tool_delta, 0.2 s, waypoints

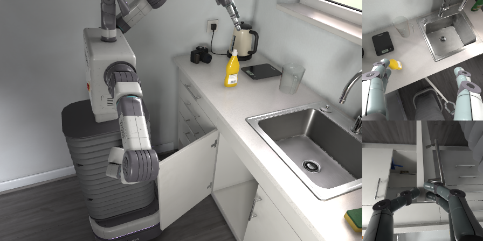R -110 1022 965, 68 65 33, -44 0 90, 8, tips 0 -13 138, 12 10 143, -12 14 144. L 249 382 1238, 51 86 -2, -8 2 -100, 126, tips 0 75 145, 12 -74 147, -12 -74 147. Camera 1736, 1 60 80, 100 -1 0

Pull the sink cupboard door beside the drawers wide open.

R497497504499500499498t500501500i500500499m500499500 L502494504500500500500
